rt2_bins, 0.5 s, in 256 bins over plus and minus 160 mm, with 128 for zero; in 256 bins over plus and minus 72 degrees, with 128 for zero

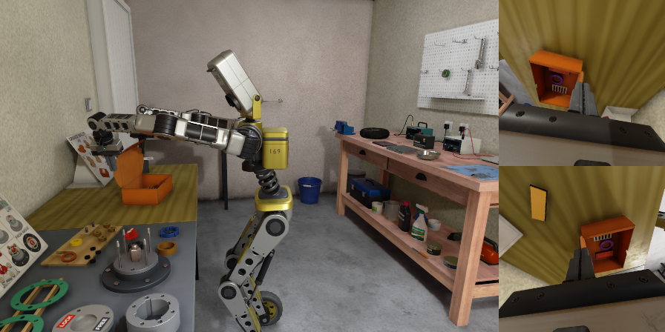R 603 -166 184, -3 33 -94, -100 -1 3, 2. L 601 166 184, -2 -33 -94, 100 2 -2, 2. Base. Camera -21 1435 514, 5 -97 -24, -100 -4 -1

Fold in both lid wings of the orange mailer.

0 104 133 128 128 126 83 255 104 123 128 128 127 173 255 128 128 128
